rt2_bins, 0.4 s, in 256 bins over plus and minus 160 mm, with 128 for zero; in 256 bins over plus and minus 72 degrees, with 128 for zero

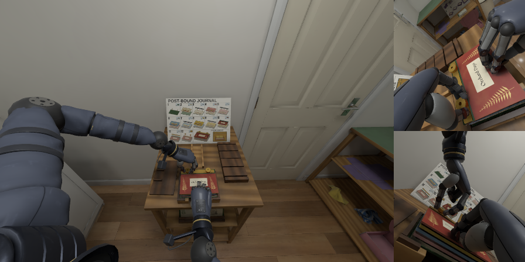R 398 121 77, 68 25 -69, 65 24 72, 0, tips 12 49 121, 21 50 125, 3 53 127, -13 46 121, -28 49 109. L 470 189 86, 0 0 -100, -43 90 0, 15, tips 15 -31 124, 25 -58 125, 11 -64 125, -10 -43 56, -22 -41 51. Base. Camera 130 28 631, 74 25 -63, 32 -95 0

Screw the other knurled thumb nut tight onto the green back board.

0 128 128 128 128 128 128 255 128 128 128 128 128 128 128 128 128 128 128 128 128 128 128 128 128 128 128 128 74 255 129 127 128 128 127 129 128 128 128 128 128 128 128 128 128 128 128 128
